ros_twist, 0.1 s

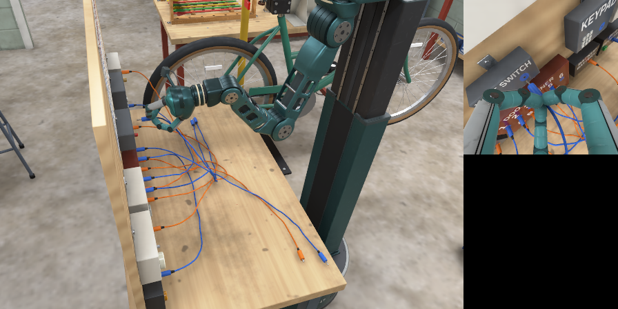R 614 -52 269, 67 -42 -61, -74 -29 -61, 1, tips 0 -6 134, 9 5 137, -9 5 138. Base. Camera 796 858 938, -33 -67 -66, -91 41 5

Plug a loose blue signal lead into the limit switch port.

twist: {linear: {x: 0.000, y: 0.000, z: 0.000}, angular: {x: 0.00, y: 0.00, z: 0.00}}
gripper: {position: 0.000}
thumb: {thumb_x: 0.000, thumb_y: 0.000, thumb_z: 0.000}
index: {index_x: 0.000, index_y: 0.000, index_z: 0.000}
middle: {middle_x: 0.000, middle_y: 0.000, middle_z: 0.000}
cmd_vel: {linear: {x: 0.000, y: 0.000}, angular: {z: 0.00}}
